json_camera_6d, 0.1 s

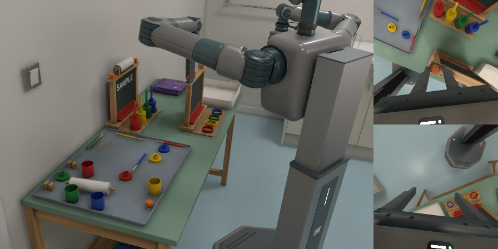R 467 -326 1925, -6 89 46, -76 26 -60, 128. L 14 -229 1807, -4 89 46, -28 -45 85, 41. Base. Camera 1671, 6 -89 -46
{"right": {"position": [0.467, -0.326, 1.925], "rotation": [0.649, 0.384, -0.657, -0.759, 0.261, -0.597], "gripper": 0.128}, "left": {"position": [0.014, -0.229, 1.807], "rotation": [-0.958, 0.092, -0.270, -0.282, -0.448, 0.848], "gripper": 0.041}, "base": [0.000, 0.000, 0.000]}

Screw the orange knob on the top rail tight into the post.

{"right": {"position": [0.467, -0.326, 1.925], "rotation": [0.649, 0.384, -0.657, -0.759, 0.261, -0.597], "gripper": 0.128}, "left": {"position": [0.014, -0.228, 1.806], "rotation": [-0.609, 0.341, -0.716, -0.792, -0.313, 0.525], "gripper": 0.041}, "base": [0.000, 0.000, 0.000]}
